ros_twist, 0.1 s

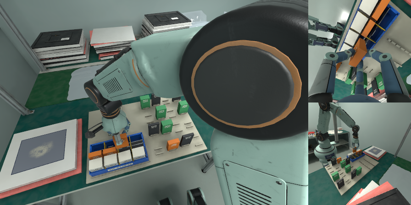R 346 255 919, -7 1 -100, 100 1 -7, 23, tips 0 -21 147, 14 10 146, -16 10 145. Base. Camera 52 190 1437, 63 -17 -75, -26 -96 0

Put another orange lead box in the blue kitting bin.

twist: {linear: {x: -0.002, y: -0.007, z: -0.042}, angular: {x: -0.03, y: -0.08, z: -0.09}}
gripper: {position: 0.008}
thumb: {thumb_x: 0.000, thumb_y: 0.000, thumb_z: 0.000}
index: {index_x: 0.000, index_y: 0.000, index_z: 0.000}
middle: {middle_x: 0.000, middle_y: 0.000, middle_z: 0.000}
cmd_vel: {linear: {x: 0.000, y: 0.000}, angular: {z: 0.00}}
